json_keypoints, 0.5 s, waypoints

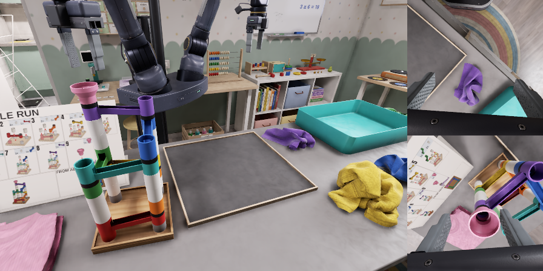R 290 -577 1201, 0 0 -100, 98 18 0, 68. L 431 99 1178, 0 0 -100, 0 100 0, 110. Base. Camera 794 -842 1298, -48 72 -50, 83 56 1
{"right": {"points": [289.5, -576.9, 1320.9, 246.4, -584.6, 1200.8, 333.0, -568.6, 1201.0]}, "left": {"points": [431.0, 98.9, 1298.3, 431.0, 164.1, 1178.4, 431.0, 34.1, 1178.2]}, "base": [0.0, 0.0, 0.000]}

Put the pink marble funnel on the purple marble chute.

{"right": {"points": [224.6, -479.0, 1335.2, 160.7, -490.2, 1215.2, 288.2, -466.5, 1215.1]}, "left": {"points": [431.0, 99.0, 1298.3, 431.0, 164.1, 1178.3, 431.0, 34.1, 1178.2]}}
